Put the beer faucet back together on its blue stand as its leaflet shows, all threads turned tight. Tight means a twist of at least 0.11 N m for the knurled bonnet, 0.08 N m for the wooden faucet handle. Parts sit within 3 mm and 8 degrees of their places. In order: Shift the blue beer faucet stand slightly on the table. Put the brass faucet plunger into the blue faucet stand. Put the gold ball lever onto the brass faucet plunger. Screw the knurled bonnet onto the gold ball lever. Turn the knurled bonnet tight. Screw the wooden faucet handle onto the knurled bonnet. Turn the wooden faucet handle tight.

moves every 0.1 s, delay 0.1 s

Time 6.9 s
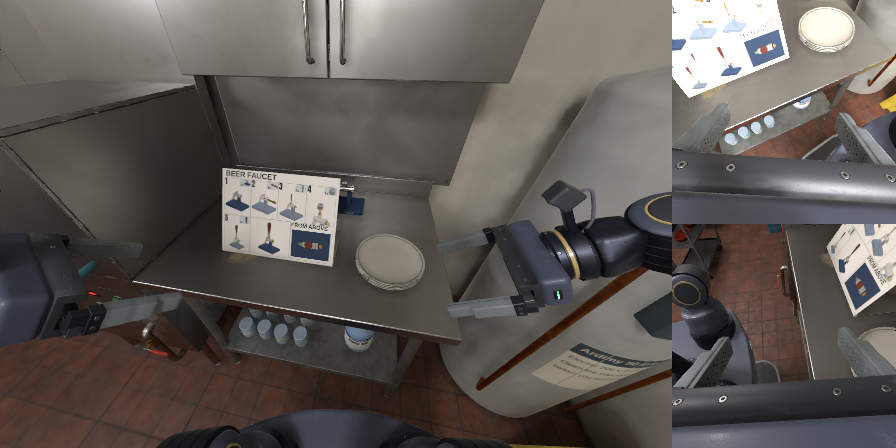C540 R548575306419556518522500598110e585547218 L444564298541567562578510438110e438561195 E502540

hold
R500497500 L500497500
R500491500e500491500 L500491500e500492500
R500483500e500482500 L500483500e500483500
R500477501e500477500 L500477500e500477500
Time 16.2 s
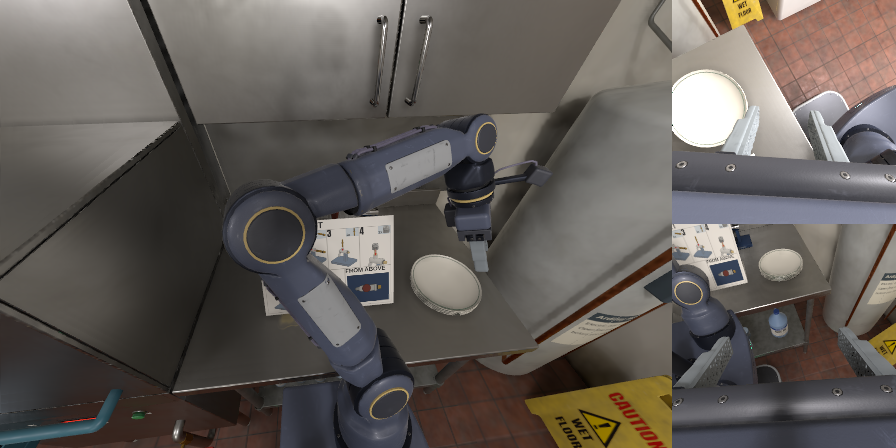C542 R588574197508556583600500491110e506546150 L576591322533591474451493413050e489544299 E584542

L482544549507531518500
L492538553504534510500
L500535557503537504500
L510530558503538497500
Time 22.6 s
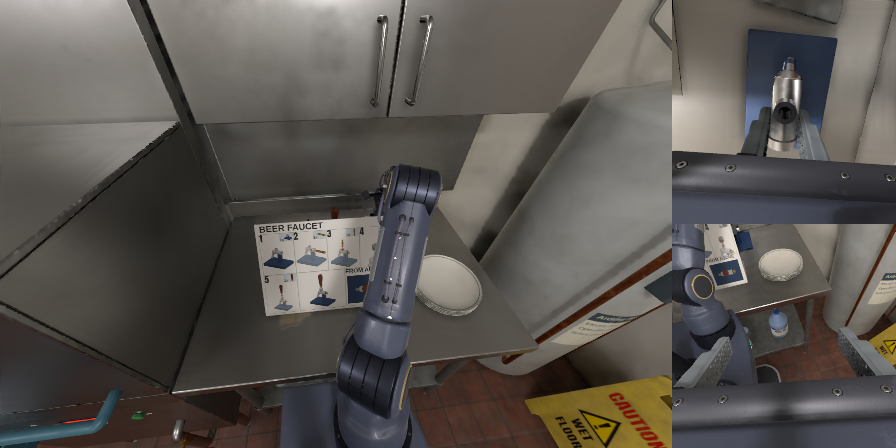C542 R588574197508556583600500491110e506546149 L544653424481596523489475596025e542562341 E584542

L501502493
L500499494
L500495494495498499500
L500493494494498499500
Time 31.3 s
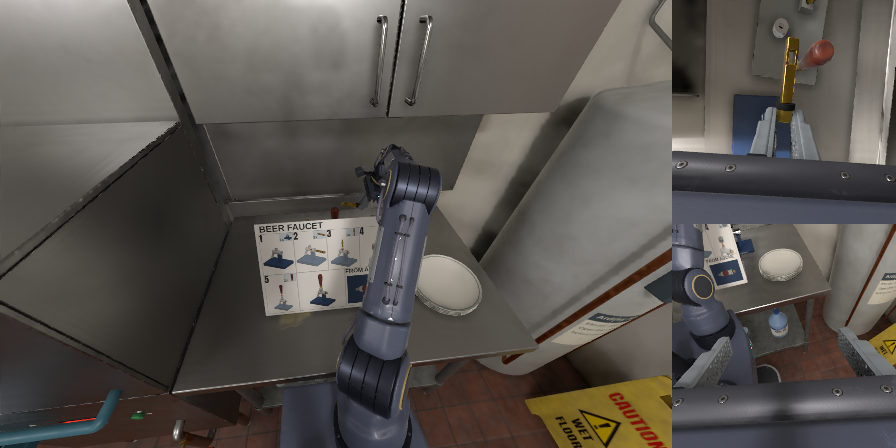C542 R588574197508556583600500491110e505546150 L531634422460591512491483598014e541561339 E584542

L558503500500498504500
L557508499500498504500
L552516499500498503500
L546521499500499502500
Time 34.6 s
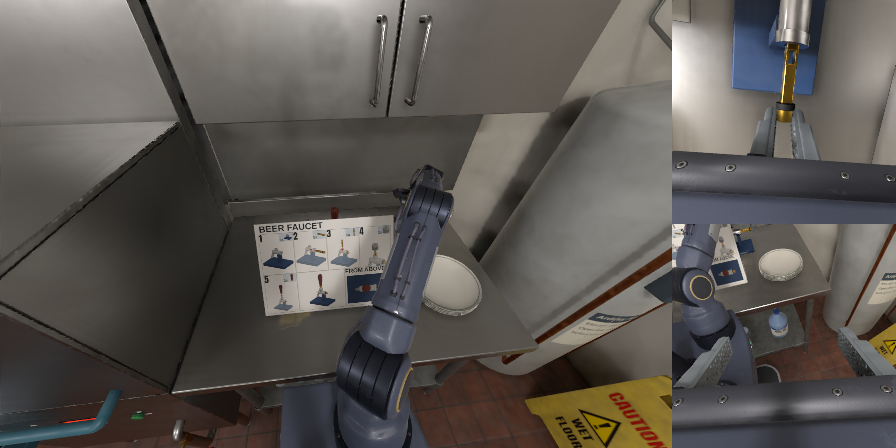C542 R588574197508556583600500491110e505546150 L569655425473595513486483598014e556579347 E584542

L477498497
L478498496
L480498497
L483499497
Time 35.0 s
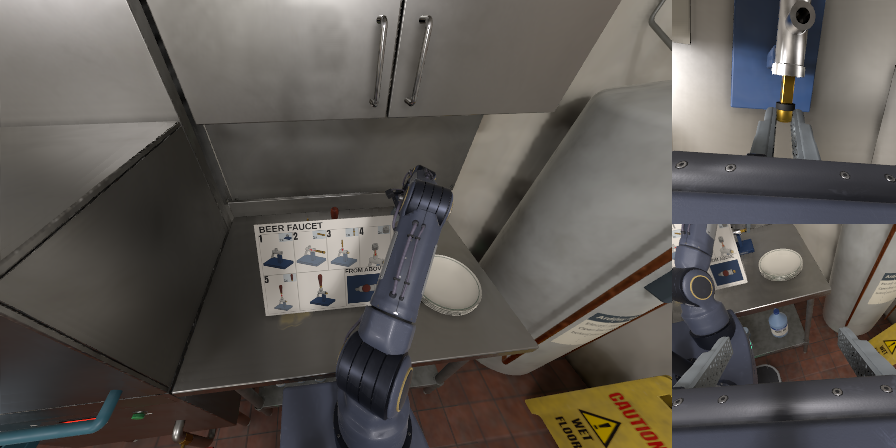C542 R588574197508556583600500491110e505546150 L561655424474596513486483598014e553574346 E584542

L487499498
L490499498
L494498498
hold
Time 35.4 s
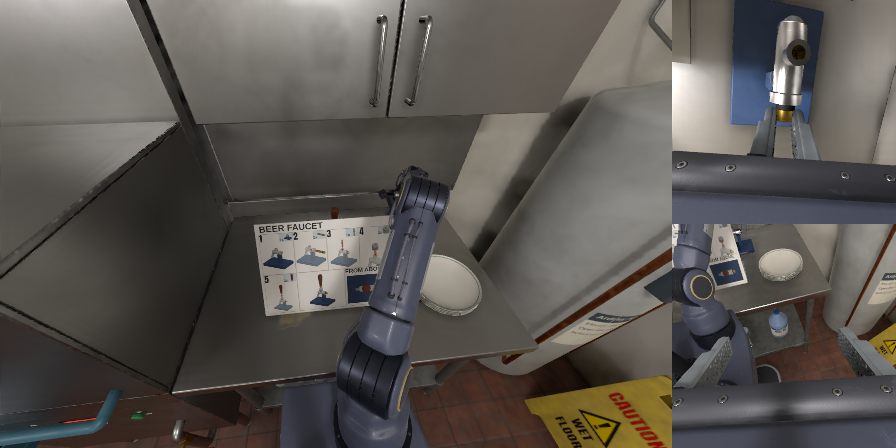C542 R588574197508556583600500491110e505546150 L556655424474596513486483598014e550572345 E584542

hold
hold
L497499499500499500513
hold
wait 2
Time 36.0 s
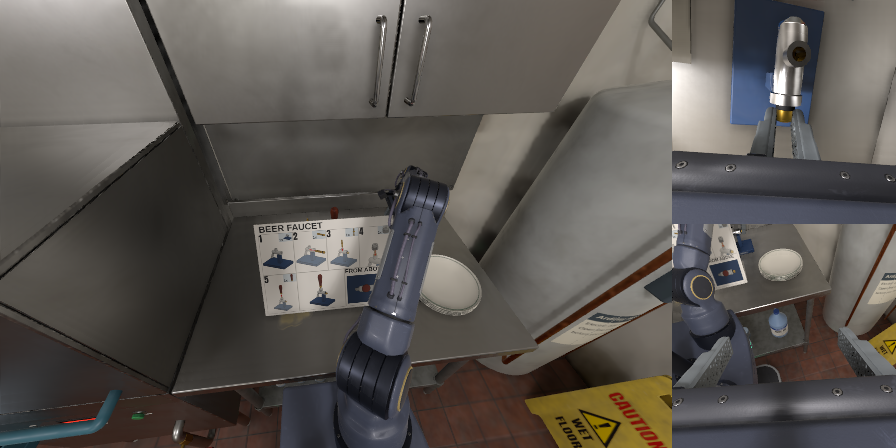C542 R588574197508556583600500491110e505546150 L555655424474596513486483597014e550572345 E584542

hold
hold
L501492498
L503480496
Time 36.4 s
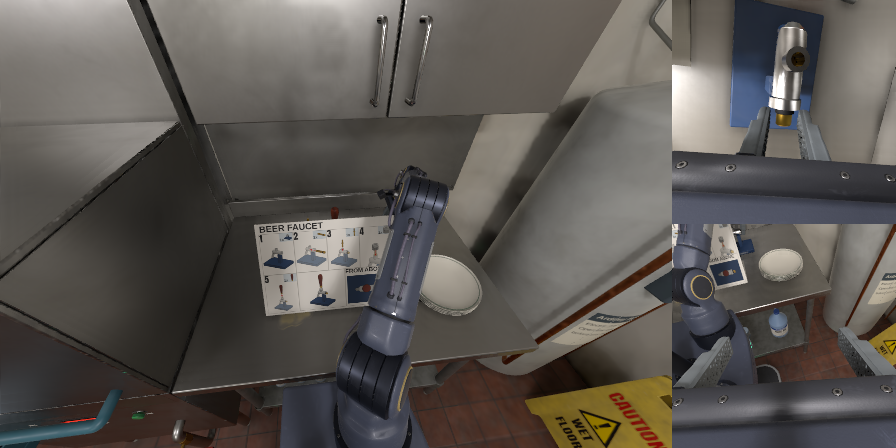C542 R588574197508556583600500491110e506546150 L555655424474596513486483597027e550572345 E584542

L492470497499503501500
L471467500498506502500
L451471504497509502500
L441478506496511502500
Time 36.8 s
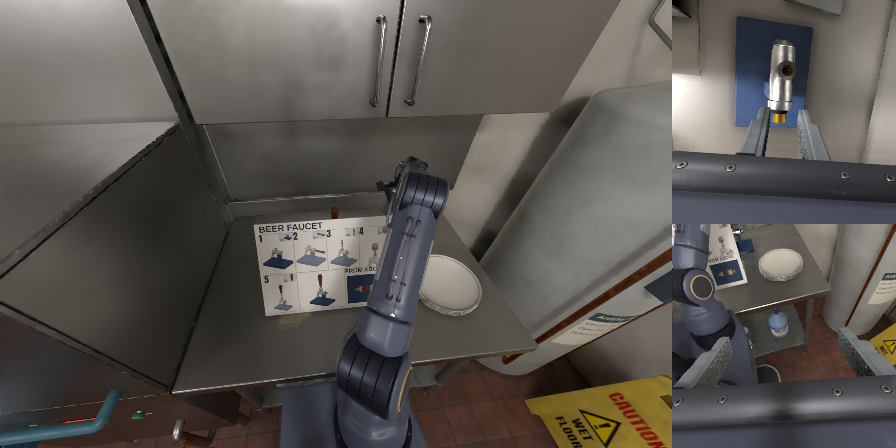C542 R588574197507556583600500491110e505546150 L550645423473595513490484598027e547567343 E584542

L436484507496512503500
L436490507497512503500
L434494507497513503500
L435498507496513503500
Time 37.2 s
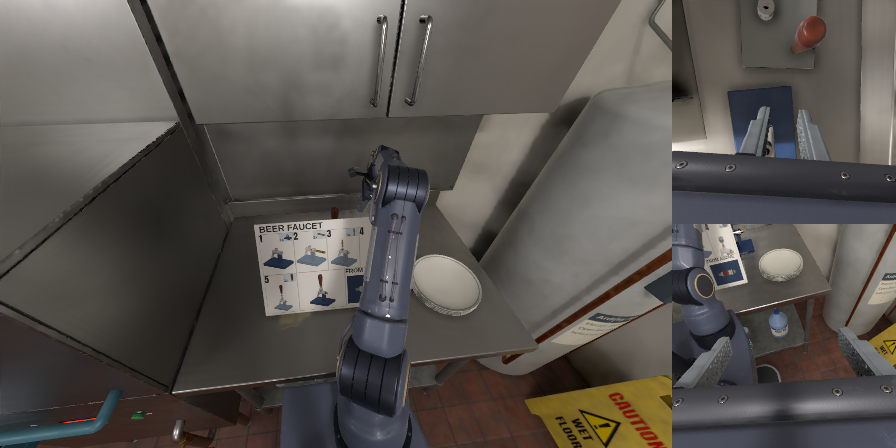C542 R588574197507556583600500491110e506546150 L525638426472595512507489599027e536563343 E584542

L436502507496512503500
L436506507497512504500
L439511506497511503500
L443516506497510503500
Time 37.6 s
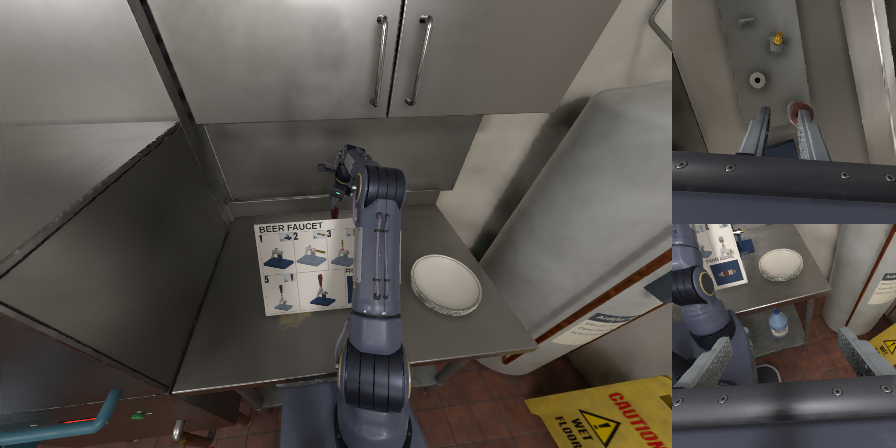C542 R588574197507556583600500491110e506546150 L498639430470594512525495597027e526566347 E584542

L453518505498508502500
L464517503499506502500
L479511502500503501500
L491504500
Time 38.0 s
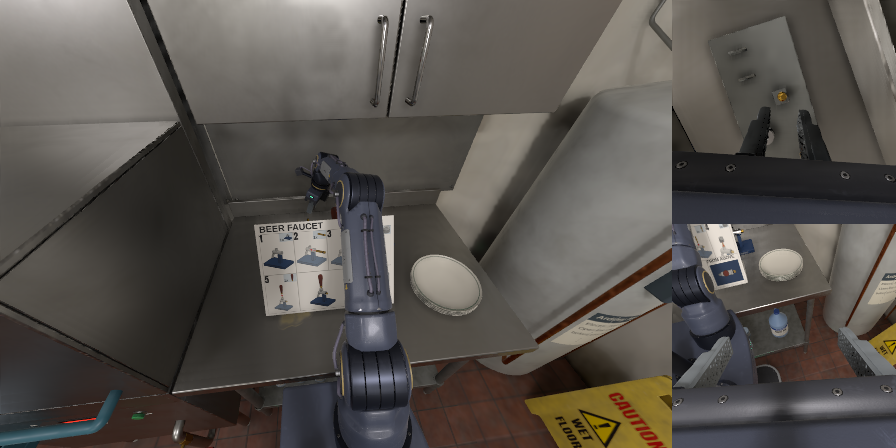C542 R588574197508556583600500491110e506546149 L478647432469594513537500593027e518572351 E584542

hold
L501499499
hold
hold
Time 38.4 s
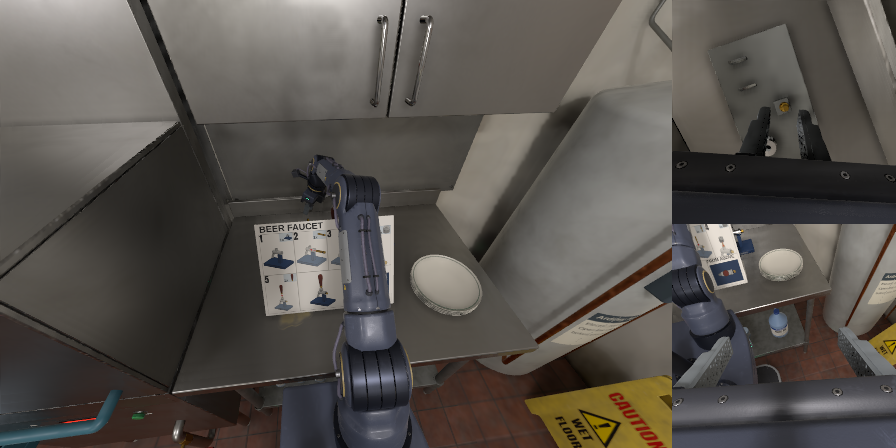C542 R588574197508556583600500491110e506546150 L475648432468594513538500593027e517573352 E584542

hold
L502499499
hold
hold
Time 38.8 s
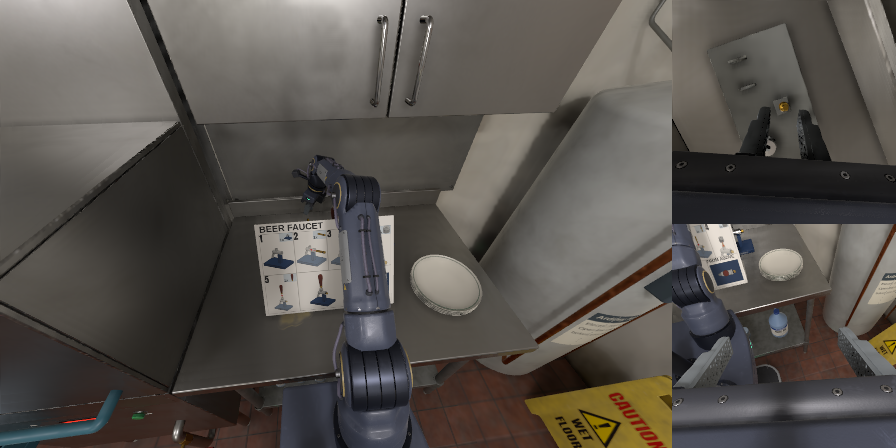C542 R588574197508556583600500491110e506546150 L476648432468594513538500593027e517574352 E584542

hold
L499510500
L498521501499500500500
L497529501
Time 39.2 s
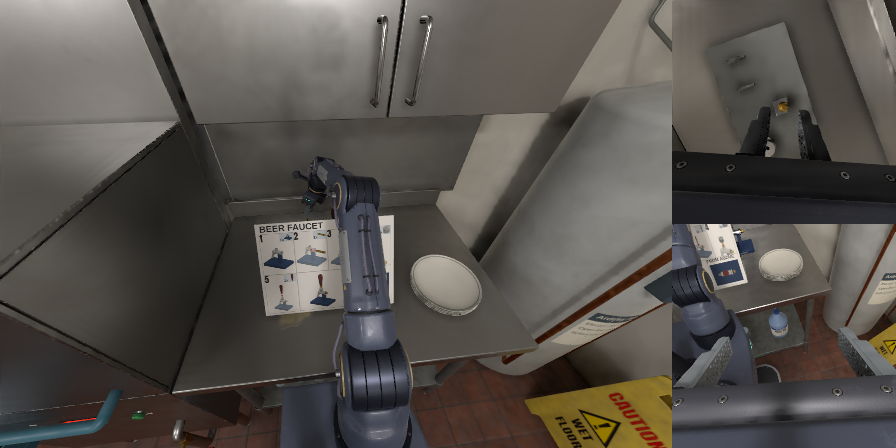C542 R588574197508556583600500491110e506546150 L476651433468594513538500593027e517574352 E584542

L497527501
L498524500
L498518499
L499509499
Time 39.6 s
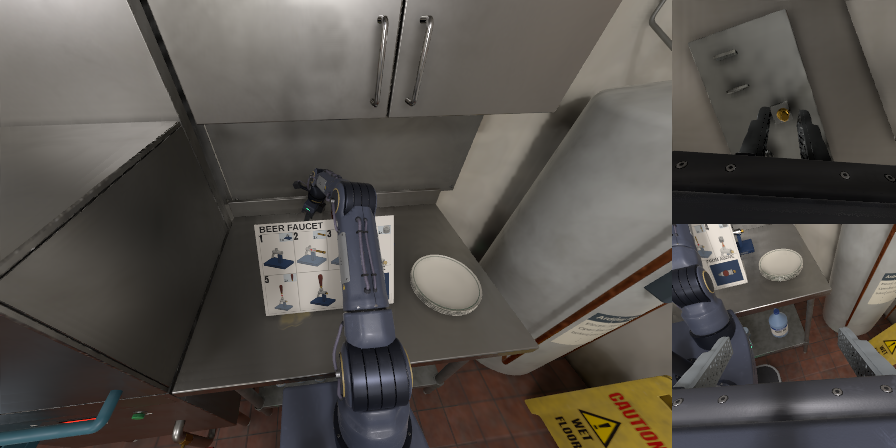C542 R588574197508556583600500491110e506546150 L475662433468594512538501593027e516580356 E584542

hold
L500499499
L500499499
L500499499500500499472
hold
L500499499500500500500
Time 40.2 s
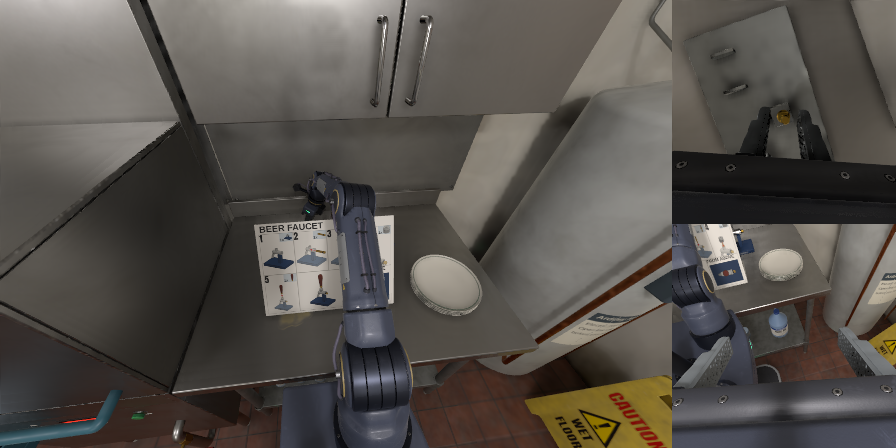C542 R588574197508556583600500491110e506546150 L474664433469594512538501593027e515581356 E584542

hold
hold
hold
L500496500
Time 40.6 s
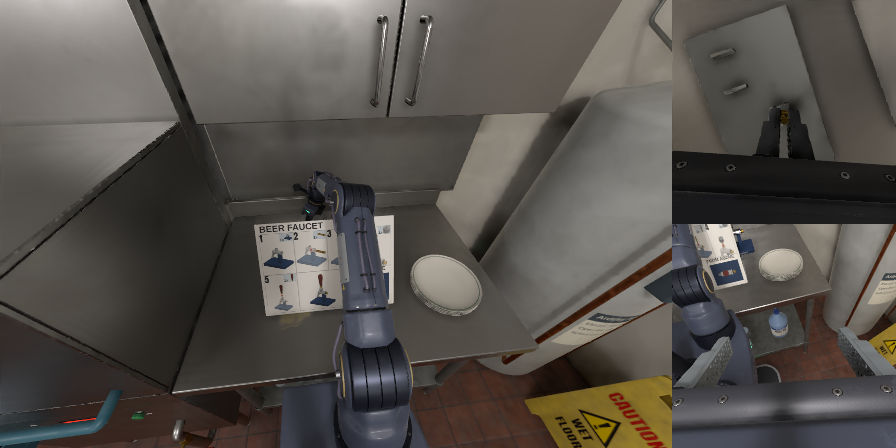C542 R588574197508556583600500491110e506546150 L474664433469594512538501593007e515581356 E584542

L500486500
L500474500
L501464500
L504461498
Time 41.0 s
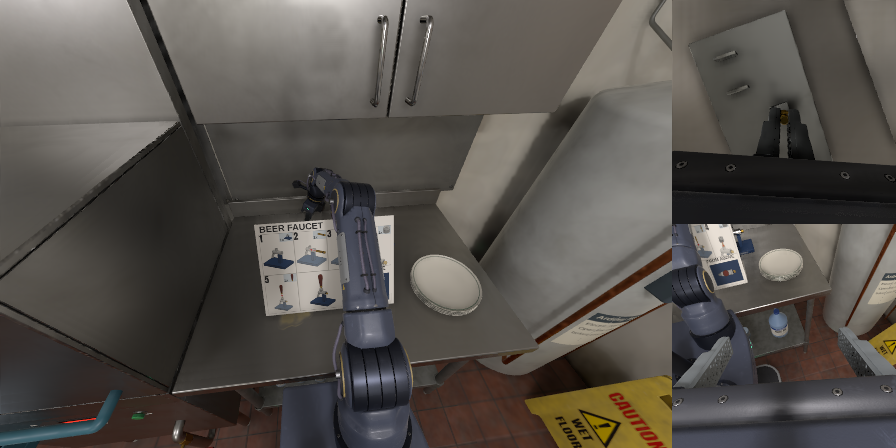C542 R588574197508556583600500491110e506546149 L474659433469594512538501593007e515580355 E584542

L518459496500499500500
L534458493
L546463490500498501500
L552466489500497501500
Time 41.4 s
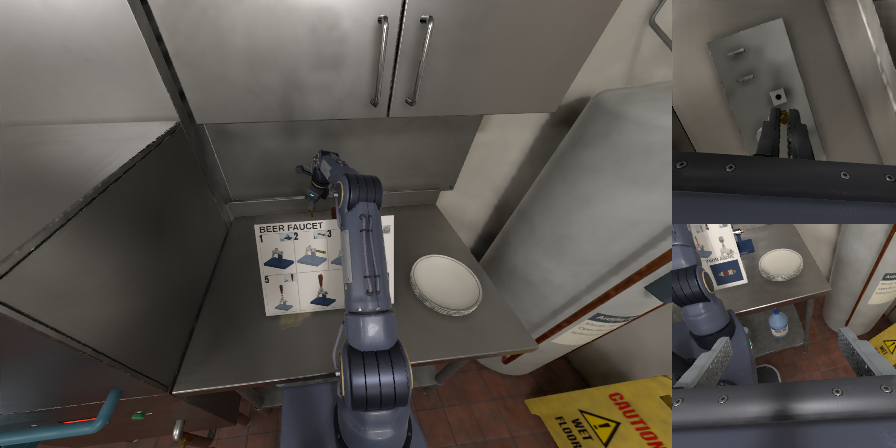C542 R588574197508556583600500491110e506546149 L482643432469594512537501593007e519571351 E584542

L555471488
L557476488500498500500
L559480487500497500500
L559483487500497500500
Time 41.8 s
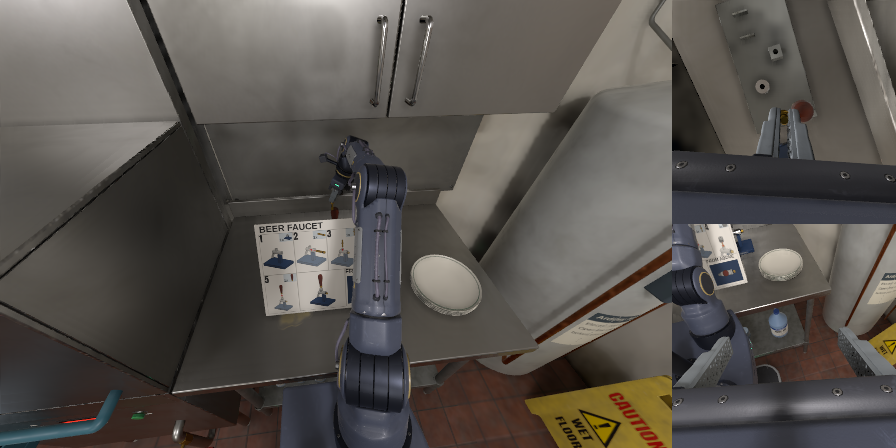C542 R588574197508556583600500491110e506546150 L504630428467594511534500594007e528563344 E584542

L558487487500498501500
L560491487500498500500
L556498488500498500500
L552504489500498500500
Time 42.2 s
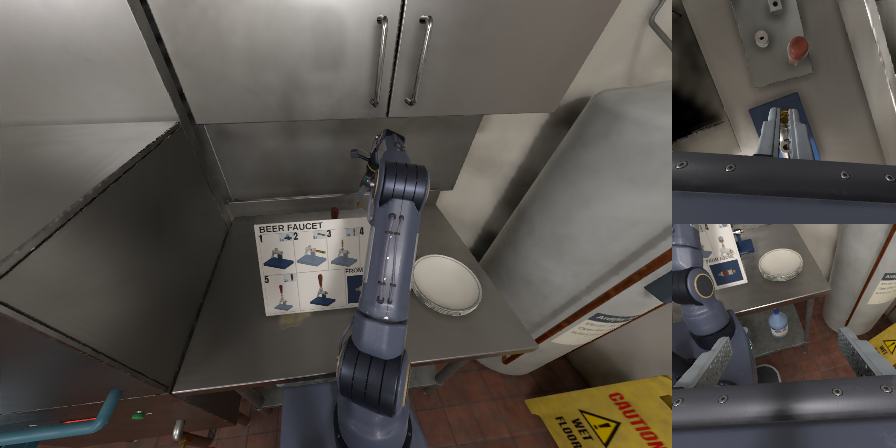C542 R588574197508556583600500491110e505546150 L529625423466593510530500595007e537560340 E584542

L542508491
L528507494501499500500
L515505496
hold
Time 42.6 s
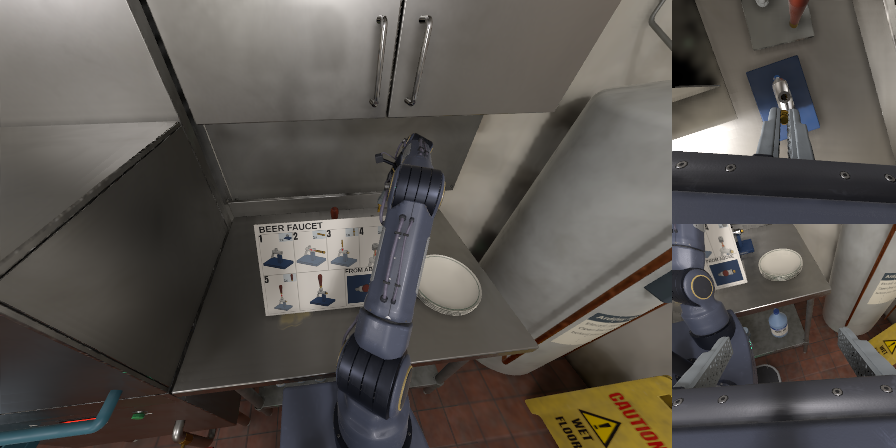C542 R588574197508556583600500491110e505546150 L547627420465593510528500596007e544562340 E584542

hold
hold
hold
hold
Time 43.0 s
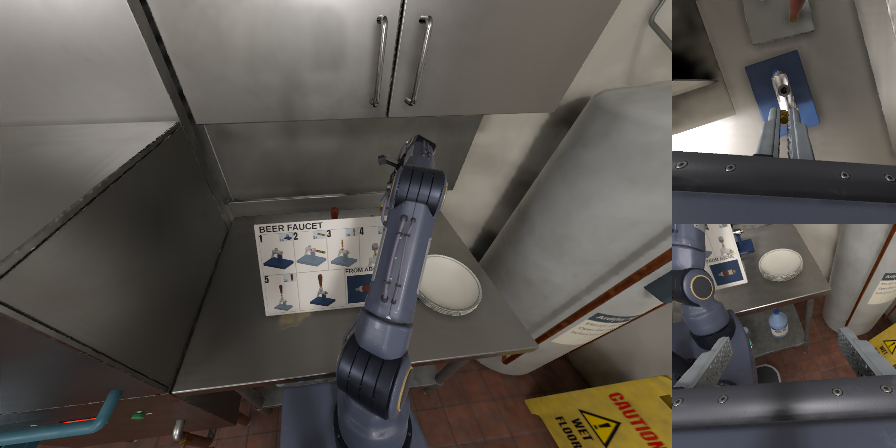C542 R588574197508556583600500491110e505546150 L549628419466593510528500596007e544562340 E584542

L498499499
hold
hold
hold
L488500502
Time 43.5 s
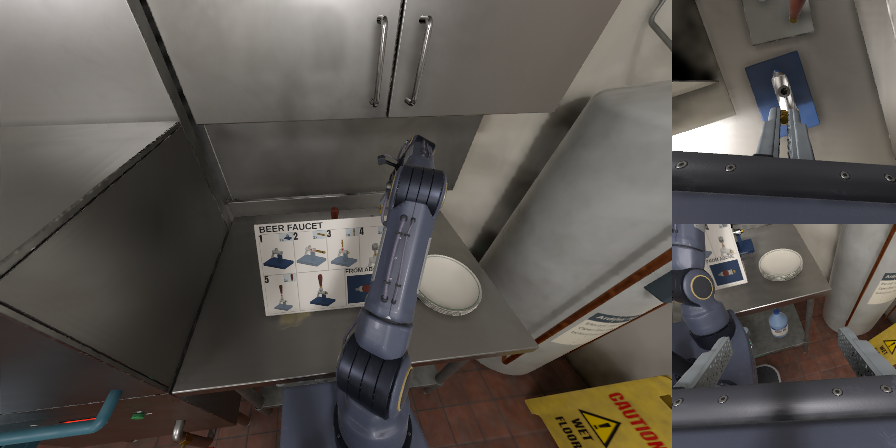C542 R588574197508556583600500491110e505546150 L548628419466593510528500596007e544562340 E584542

L478503505
L480510505
L488515503
L495515501
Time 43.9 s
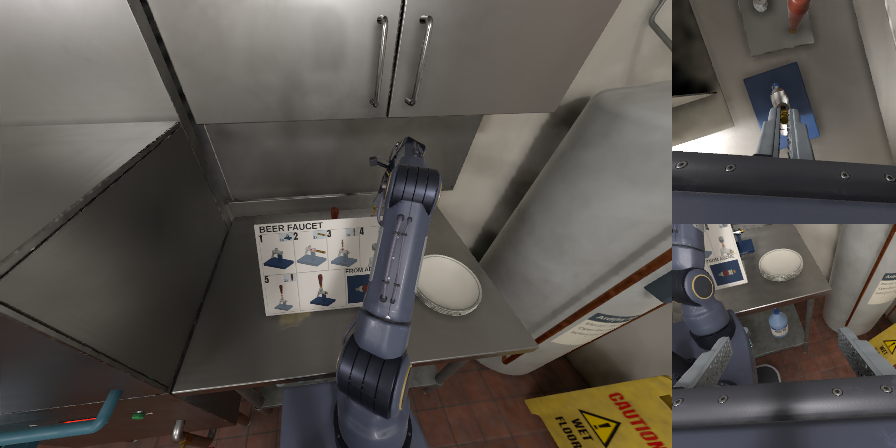C542 R588574197508556583600500491110e506546150 L542631421466593510528500596007e542562341 E584542

L498511499
L500506499500501500500
hold
L499499499
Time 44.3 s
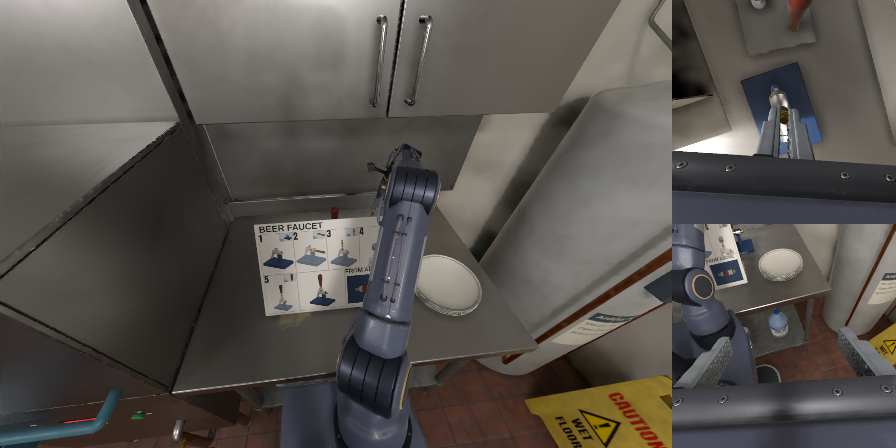C542 R588574197508556583600500491110e505546150 L541636422466593510529500596007e542563342 E584542

hold
L499500499
L499505499
L499510499
L499512499
L499510499
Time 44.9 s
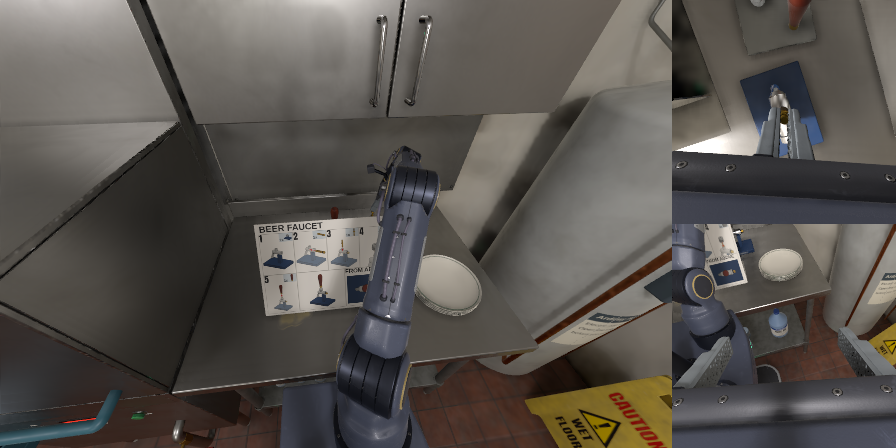C542 R588574197508556583600500491110e505546150 L541638422466593510529500596007e542564342 E584542

L499508499
L499507499
hold
hold
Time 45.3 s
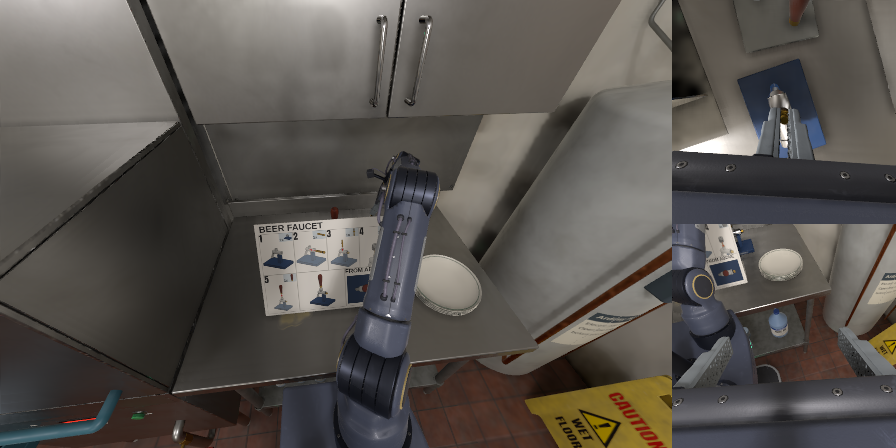C542 R588574197508556583600500491110e505546150 L541642422466593510529500596007e543565343 E584542

L499499499
hold
L499499499500500500519
hold
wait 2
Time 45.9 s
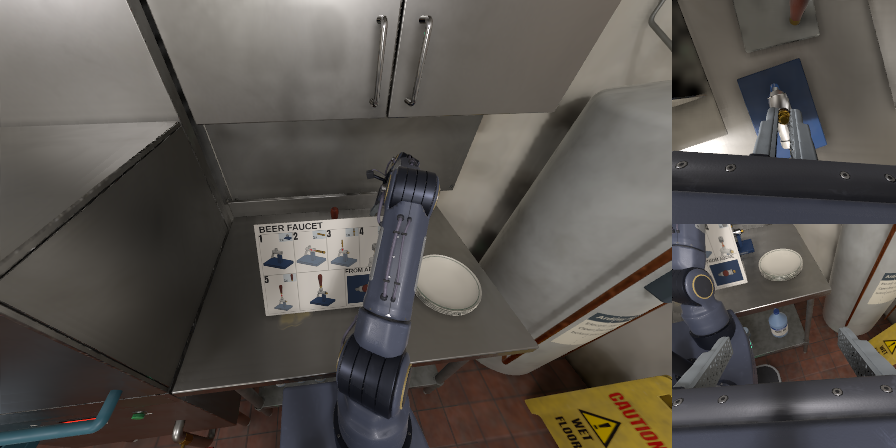C542 R588574197508556583600500491110e505546150 L541643422466593510529500596018e543565343 E584542

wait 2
L500497499
L501487498
L501475498500499500518
L493465498500495498500
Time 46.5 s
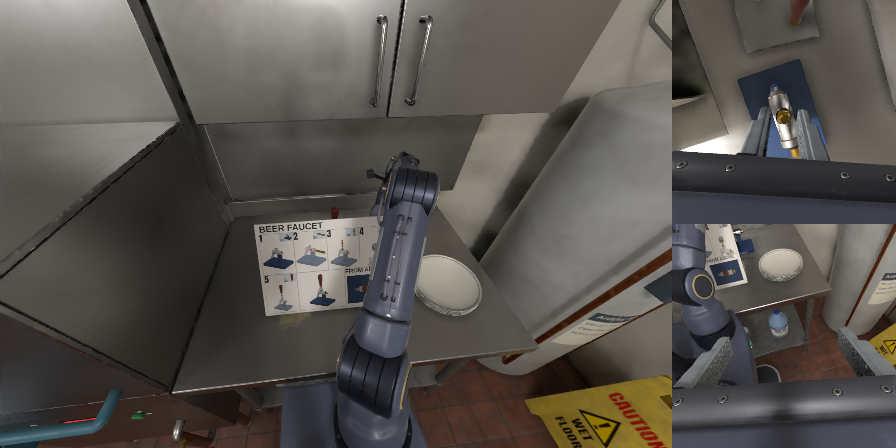C542 R588574197508556583600500491110e505546150 L541641421466593510529500596026e542564342 E584542

L481462498501490496500
L463471499501482492500
L451485499501476490500
L444501499502473488500
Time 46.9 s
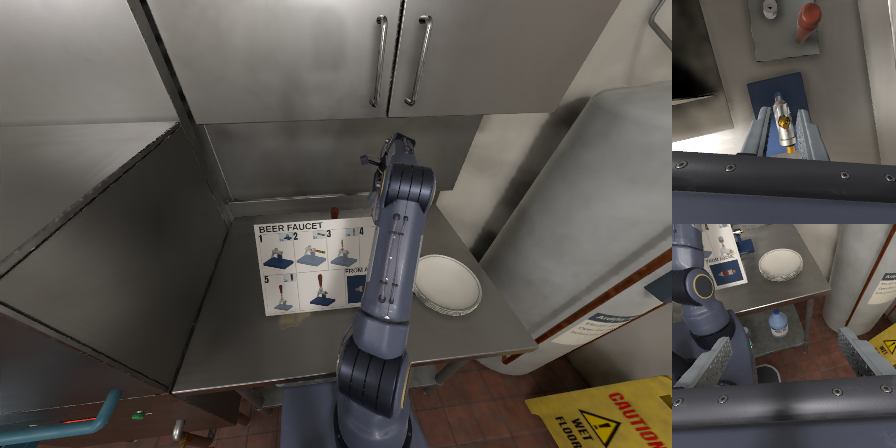C542 R588574197508556583600500491110e505546150 L534627421470595506515498599026e538561341 E584542

L446515499502473488500
L448526499502475489500
L452533500501477490500
L457538499501480491500
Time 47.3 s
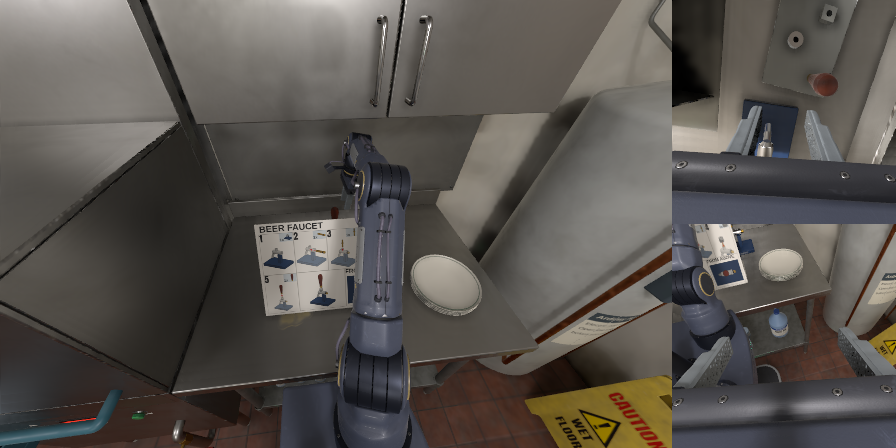C542 R588574197507556583600500491110e506546150 L511632421486599500475496597044e527563344 E584542

L462541500501482493500
L468544500501486495500
L475543500501490496500
L481537499501493497500
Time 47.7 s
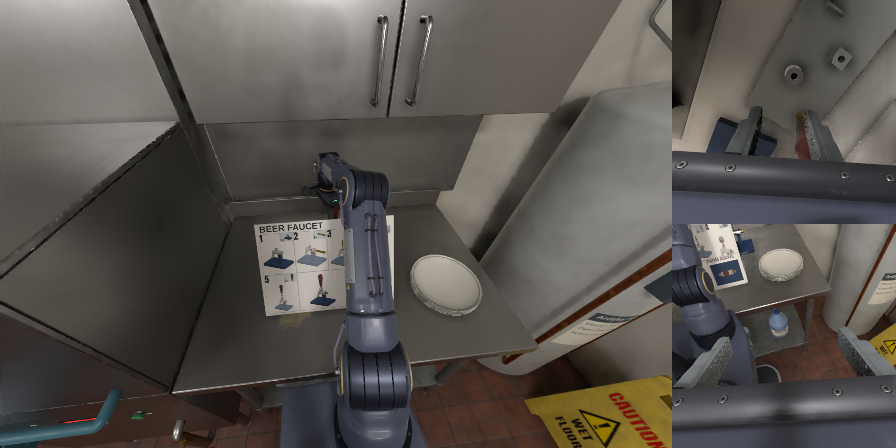C542 R588574197508556583600500491110e506546150 L495650421497600499451499587044e519570350 E584542

L487525499501496498500
L494512499501498499500
L498503499
hold
